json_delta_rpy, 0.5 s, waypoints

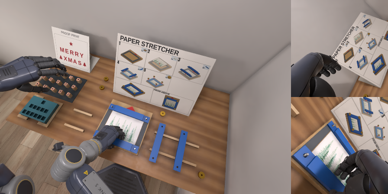R 332 39 853, 2 -29 -96, 100 5 1, 29, tips 15 25 124, 20 69 125, 4 68 125, -12 63 121, -27 65 109. L 413 251 1078, 48 -11 -87, -68 58 -44, 76, tips 15 -2 124, 21 -92 125, 4 -93 125, -12 -93 122, -28 -96 106. Base. Camera 261 -104 1470, 45 12 -88, 33 -94 4

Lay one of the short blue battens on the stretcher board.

{"right": {"position": {"x": 7.8, "y": -65.9, "z": 80.9}, "rotation": {"roll": 6.1, "pitch": -2.8, "yaw": 7.1}, "grip": 0.43, "thumb": {"thumb_x": 0.0, "thumb_y": -6.1, "thumb_z": 0.0}, "index": {"index_x": 0.0, "index_y": 4.6, "index_z": 0.0}, "middle": {"middle_x": 0.0, "middle_y": 6.4, "middle_z": 0.0}, "ring": {"ring_x": 0.0, "ring_y": 10.8, "ring_z": 0.0}, "little": {"little_x": 0.0, "little_y": 11.8, "little_z": 0.0}}, "left": {"position": {"x": -6.9, "y": -107.0, "z": -51.6}, "rotation": {"roll": 4.6, "pitch": 0.9, "yaw": -14.1}, "grip": 0.48, "thumb": {"thumb_x": 0.4, "thumb_y": -21.1, "thumb_z": -0.9}, "index": {"index_x": 0.0, "index_y": 16.0, "index_z": -0.4}, "middle": {"middle_x": 0.0, "middle_y": 14.6, "middle_z": 0.0}, "ring": {"ring_x": 0.0, "ring_y": 16.2, "ring_z": 0.0}, "little": {"little_x": 0.5, "little_y": 18.0, "little_z": 2.7}}, "base": {"forward": -0.2, "left": 0.1, "turn_left": 0.0}}
